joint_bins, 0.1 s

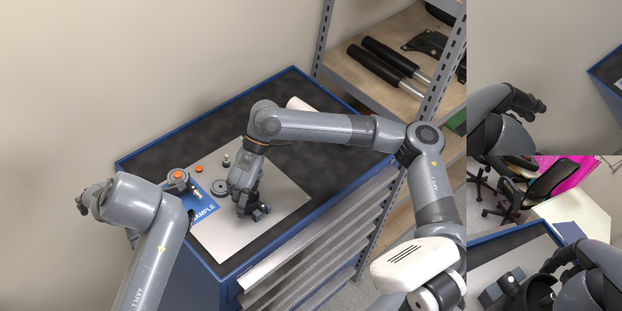R joints 83 64 -68 96 131 -76 -62, 542 -104 38, 0 0 -100, -33 94 0, 49, tips 17 3 124, 28 91 125, 6 45 69, -13 41 61. L joints 85 86 -39 116 92 -96 51, 522 243 286, 0 0 -100, -100 0 0, 96, tips 17 13 122, 29 -106 123, 6 -107 125, -18 -107 121. Torso joints 599. Base. Camera -6 448 1100, 48 -44 -76, -64 -76 4

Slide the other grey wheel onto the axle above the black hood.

129 128 128 128 128 127 128 131 128 128 128 128 128 128 128 127 129 128 128 129 128 128 128 128 128 128 128 255 128 128 128 128 128 128 128 128 128 128 128 128 128 128 128 128
